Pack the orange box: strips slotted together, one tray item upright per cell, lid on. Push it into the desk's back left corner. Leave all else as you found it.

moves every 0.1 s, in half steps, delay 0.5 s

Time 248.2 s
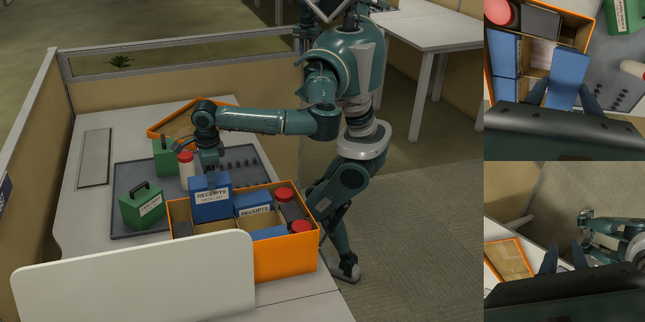C532 R557660709500600500589500454026e619617750 L464680505498600508477492597059e540628497

L500546502
L500538502
L500534502
L500526502
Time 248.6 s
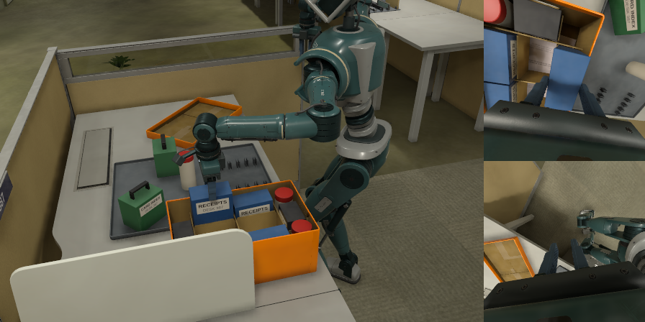C532 R557660709500600500589500454026e619617750 L464690505498600508477491597059e540629497

L501518502
hold
hold
hold
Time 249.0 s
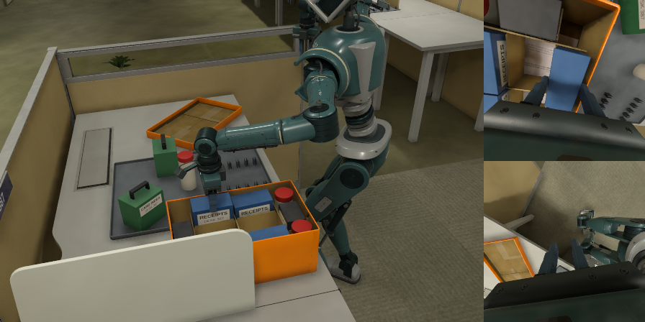C532 R557660709500600500589500454026e619617750 L464699505498600508477492597059e539629497

hold
L500500500500500500510
L500500500500500500505
hold
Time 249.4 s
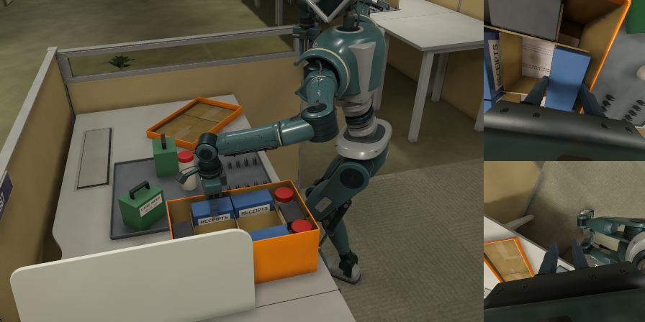C532 R557660709500600500589500454026e619617750 L464702506498600508477492597059e538629497

L500500502
hold
hold
hold
L500464500e508502500
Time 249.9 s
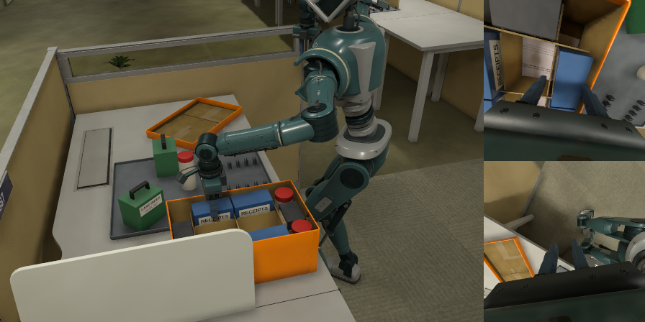C532 R557660709500600500589500454026e619617750 L464702506498600508477492597064e538629497

L497434505500502500497e513504499
L484438533500512502500
L468464566498526500497
L453484592498538500500
L448496605498542501497
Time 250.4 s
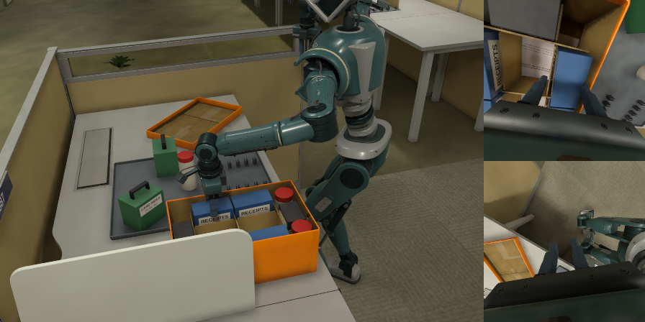C532 R557660709500600500589500454026e619617750 L464702506498600508477492597064e538629497

L447500609498544501500
L447500611498546501496
L445500608498546501500
L445502608497548503497
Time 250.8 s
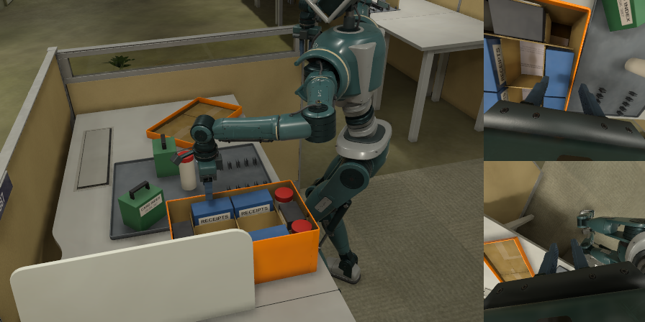C532 R557660709500600500589500454026e619617750 L460690513498600508486492599058e536629497

L447500609497548503500
L447500609498548501496
L445500608498546501500e415502570
L445500608497546503497e419498579
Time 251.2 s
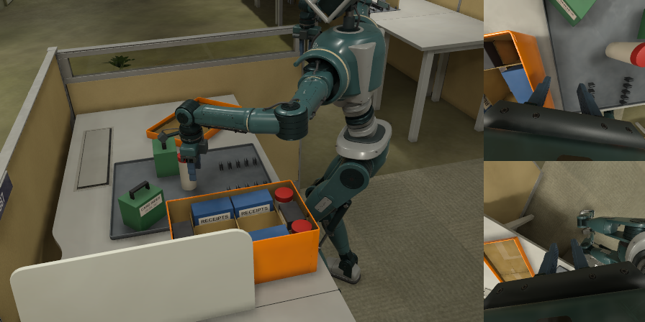C532 R557660709500600500589500454026e619617750 L447690539500600506524494597051e513630505

L445498608497548503500e423498588
L446500606498548501496
L445500608498546501500
L447502609497546503497
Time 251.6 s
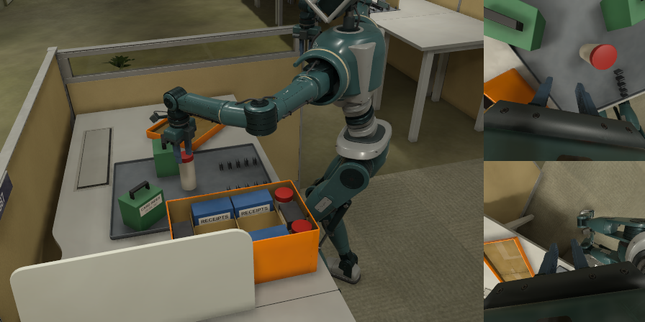C532 R557660709500600500589500454026e619617750 L436690563501600504557496582044e494632518

L447502609497544503500
L448504603497540503500
L458512580500532502500
L473518553500522502500
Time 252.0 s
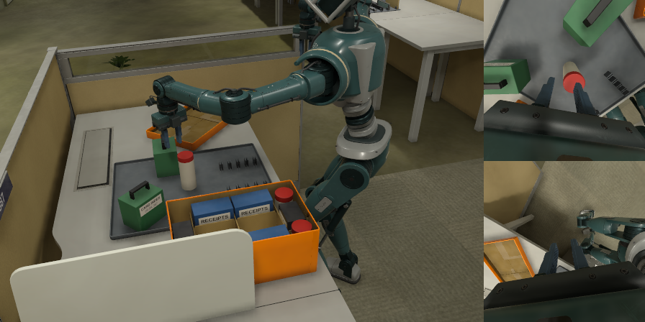C532 R557660709500600500589500454026e619617750 L425690583501600502579498561037e482632533

L486514525500510502500
L494506509
hold
hold
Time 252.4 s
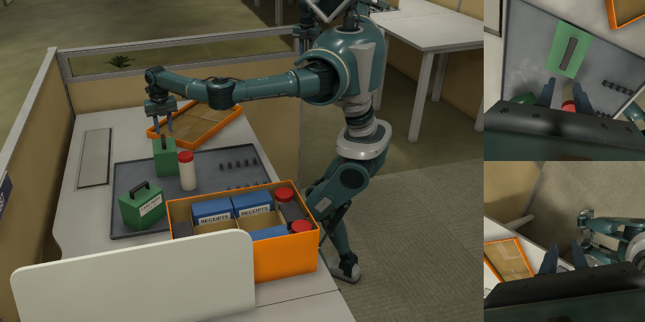C532 R557660710500600500589500454026e619617750 L413690609500600499596501529034e471633565

hold
L498522501500502498500
L498542501503502497500
L500556502
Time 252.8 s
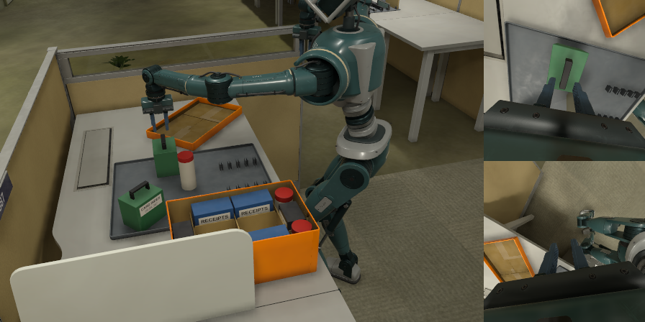C532 R557660709500600500589500454026e619617750 L410693614499600499598501522034e471634570

L498556500
L500544500
L500528500
L500512500
hold
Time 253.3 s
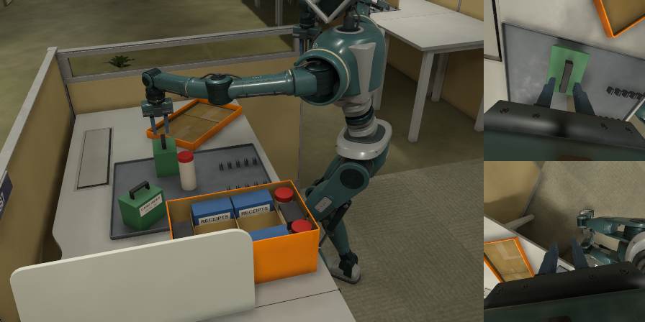C532 R557660710500600500589500454026e619617750 L410697614500600500598500521034e471636571

hold
L500500500500500500493
hold
hold
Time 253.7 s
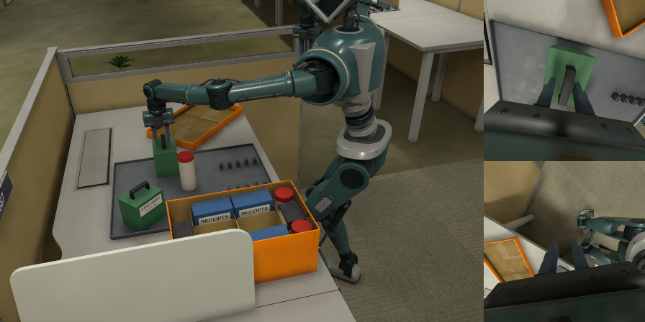C532 R557660709500600500589500454026e619617750 L410707614500600501598499521034e472641573

L500500500500500500493
hold
L500500500500500500493
hold
L499500498500500500494
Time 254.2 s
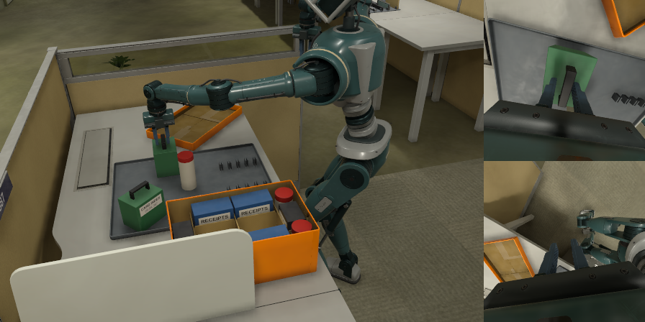C532 R557660709500600500589500454026e619617750 L410707614500600501598500521027e472641573

hold
L500500500500500500494
L500500500
hold
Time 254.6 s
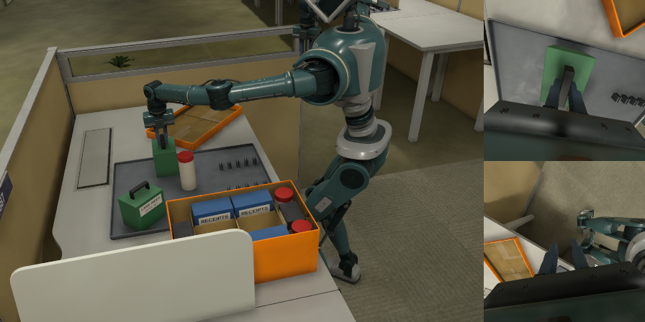C532 R557660709500600500589500454026e619617750 L410707614500600501598499521016e472641573

hold
L500466500
L500432500
L500406502
L502400499
L504400491500498500500
L509404480500494500500
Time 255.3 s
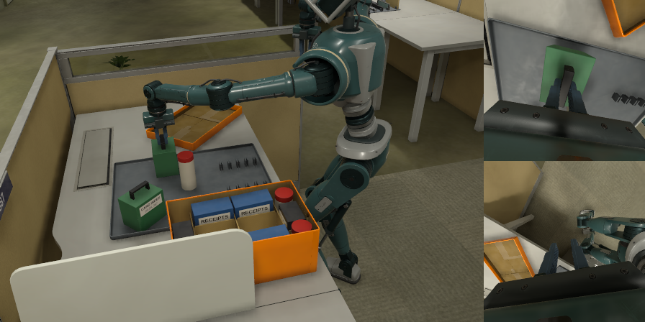C532 R557660709500600500589500454026e619617750 L410707614500600501598500521015e472641573

L516410467500488500500
L521416454500484500500
L530430435500478500500
L538442419500472500500
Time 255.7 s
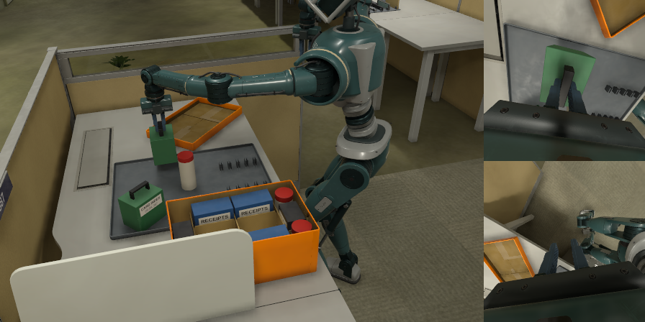C532 R557660710500600500589500454026e619617750 L410687614500600500598499521015e471631569

L546460404500468498500
L550476397500464498500
L551490393500462498500e552504397
L551496391500460500500e556504404
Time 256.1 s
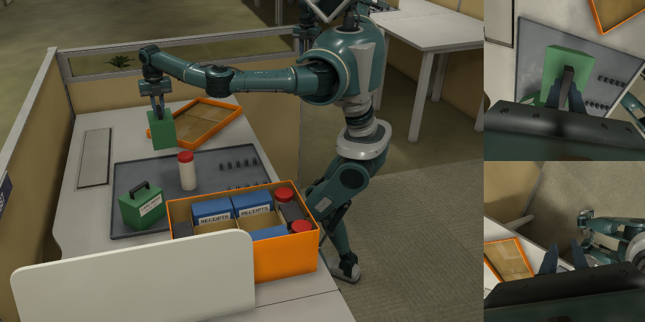C532 R557660710500600500589500454026e619617750 L414669605500600500595500531015e473623557

L551498391499460498500
L551498391499460498500
L551500393500460500500
L551500393500458500500
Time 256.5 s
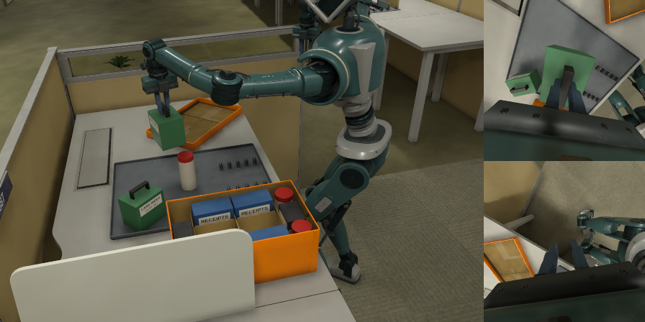C532 R557660709500600500589500454026e619617750 L423662584500600500585499553015e482623535

L549498392500458498500
L549498392500460498500
L550498395498460500500
L551498393498460500500
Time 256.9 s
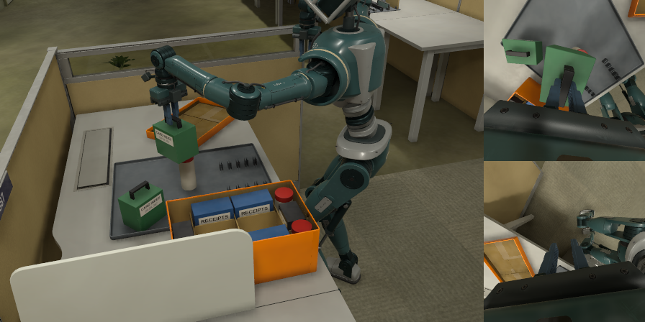C532 R557660709500600500589500454026e619617750 L433662564501600500568499573015e492625521

L551498393500460498500
L551498393500460498500
L551498393500462500500
Re500498500 L550498395500464500500e566490481
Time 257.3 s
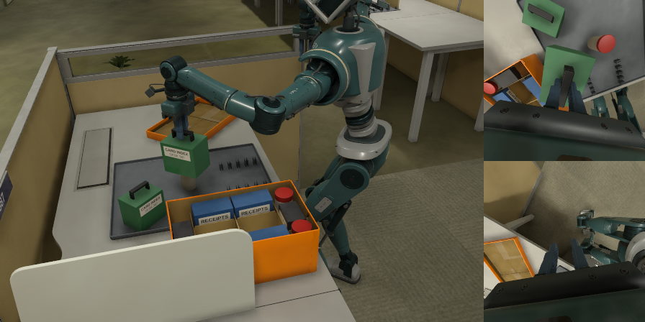C532 R557660709500600500589500454026e619617750 L444662540501600501542499591015e507629508

Re502498500 L550500395499464498500e565466485
L547500400499466498500e560454490
L535506422498474500500e548460495
L522514450500482502500e533474498
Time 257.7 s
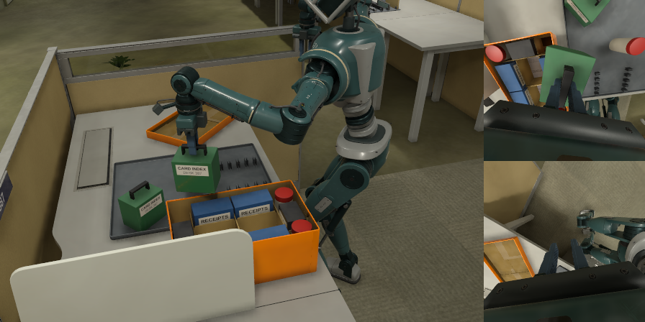C532 R557660709500600500589500454026e619617750 L456662514501600501509499600015e526633500

L510512476e516488500
L504502491
hold
hold
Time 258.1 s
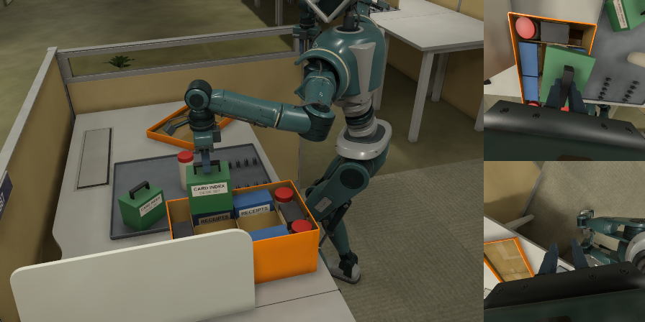C532 R557660709500600500589500454026e619617750 L466662492502600501483499599015e539625497

L500498500
hold
hold
hold
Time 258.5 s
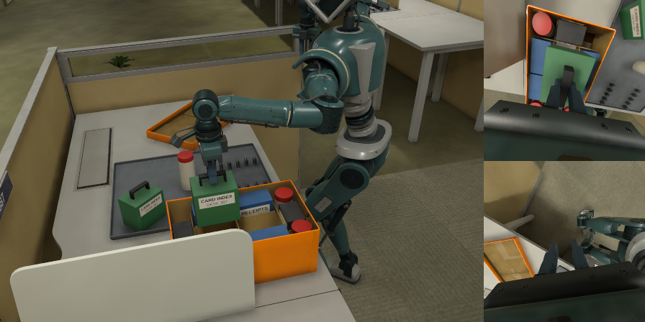C532 R557660709500600500589500454026e619617750 L468665487501600501478499598015e541623497

hold
hold
L500498502
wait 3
L502506500496498501500
L500518502493496502500
L500536500
L500550500
L500556500
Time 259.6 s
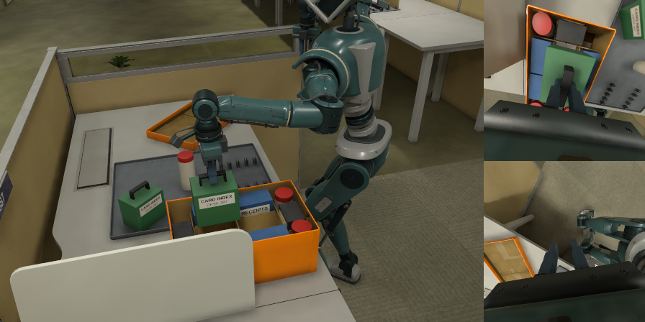C532 R557660709500600500589500454026e619617750 L468665487501600501478499598015e541623497

L500554500
L502544500
L502536500e504512499
L502532500e498508500
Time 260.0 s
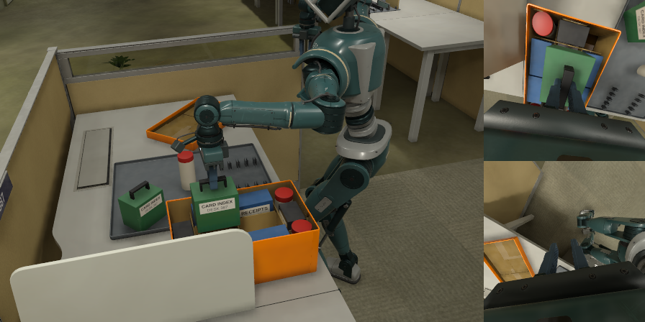C532 R557660709500600500589500454026e619617750 L468671487500600498476502597015e542623497

L500534502e500504500
L500544502
L498552501
L500556500
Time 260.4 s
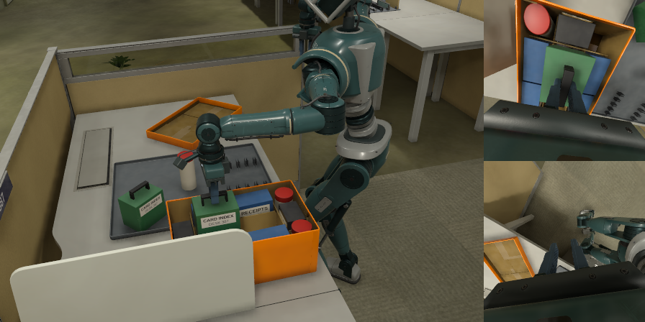C532 R557660709500600500589500454026e619617750 L469683487500600498476502597015e543625497

L502554500
L502548500
L500538500
L500526500e492510500
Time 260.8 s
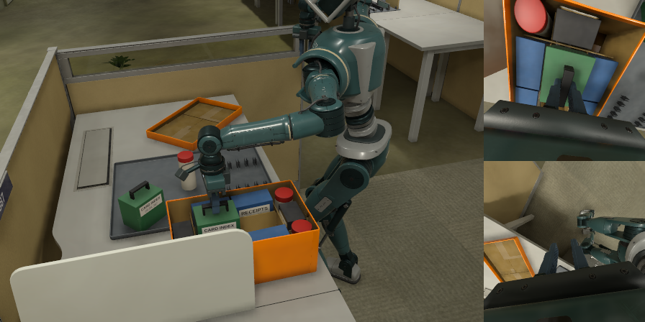C532 R557660709500600500589500454026e619617750 L468693487500600498476502597015e542626497

L500516500
L500506500
hold
hold
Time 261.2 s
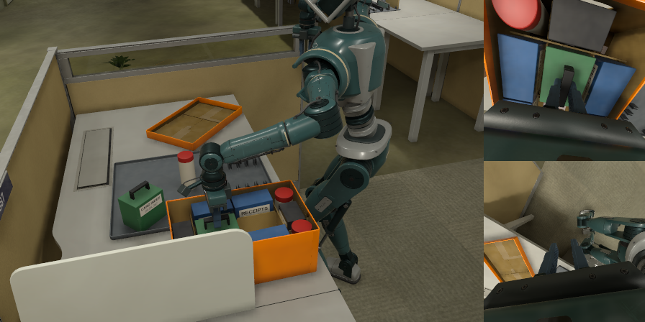C532 R557660709500600500589500454026e619617750 L469704487500600498476502597015e540626497

hold
L500500500500500500514
hold
hold
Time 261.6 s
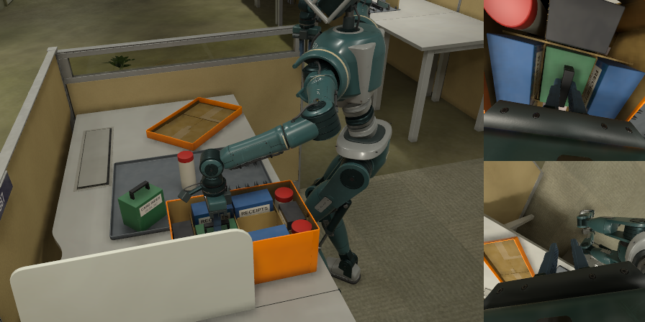C532 R557660709500600500589500454026e619617750 L468707487500600498476502597015e539628497

hold
hold
hold
L502466500
L499432504500502500503
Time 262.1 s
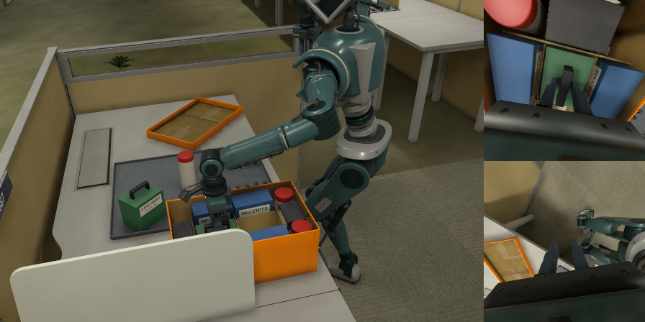C532 R557660709500600500589500454026e619617750 L468707487500600498476502597029e539628497

L493420521500504500500
L485430546500508500506e500498500
L473456576500512500500e481502502
L463482600500516500505e464506504
L461498610500518500500
L461500610502518500506
